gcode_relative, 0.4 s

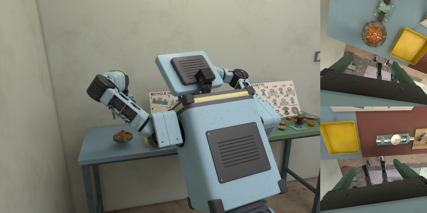R 427 -63 249, 0 0 -100, 0 -100 0, 110. L 504 325 225, 0 0 -100, 0 -100 0, 110. Base. Camera -781 556 669, 90 -32 -29, -35 -94 -4

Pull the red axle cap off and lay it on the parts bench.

M100 (base) 2.0 -46.0 -1.5
